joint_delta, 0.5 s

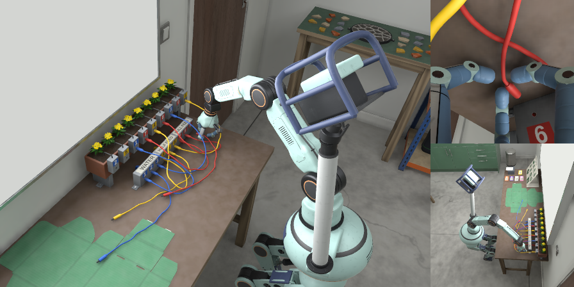R joints 24 39 79 11 45 -62, 552 -238 4, 14 0 -99, 84 53 12, 22, tips 0 -19 133, 17 10 133, -17 9 133. Torso joints 137. Base. Camera -55 1090 1228, 29 -70 -65, -89 -44 8

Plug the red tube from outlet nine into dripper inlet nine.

R498516466483536496484t500509499i492495499m505498499 B500500500
